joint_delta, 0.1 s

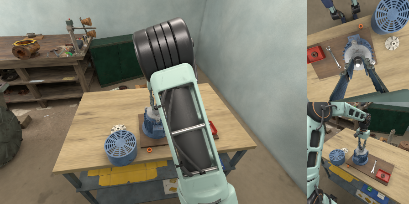R joints -24 36 -28 87 18 63 -8, 571 42 200, -1 -1 -100, 0 100 -1, 31. Torso joints 385. Base. Head -7 40. Camera 4 125 710, 76 -9 -65, -11 -99 0

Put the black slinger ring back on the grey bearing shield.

R501504503506502489498469 E500499
